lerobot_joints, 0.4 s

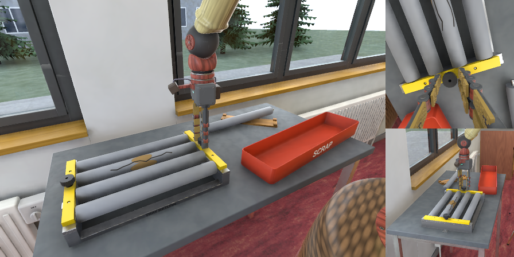R joints 3 10 36 98 0 36 117, 542 -25 936, 0 0 -100, 87 -50 1, 37. Torso joints 244. Camera 141 354 1254, 68 -57 -46, -66 -75 -3
{"j1.pos": 2.9, "j2.pos": 9.6, "j3.pos": 36.1, "j4.pos": 97.6, "j5.pos": -0.2, "j6.pos": 36.2, "j7.pos": 117.1, "grip.pos": 28, "t1.pos": 243.8}

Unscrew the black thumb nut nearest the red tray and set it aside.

{"j1.pos": 2.9, "j2.pos": 9.5, "j3.pos": 36.1, "j4.pos": 97.6, "j5.pos": 0.1, "j6.pos": 36.1, "j7.pos": 165.1, "grip.pos": 15, "t1.pos": 243.8}
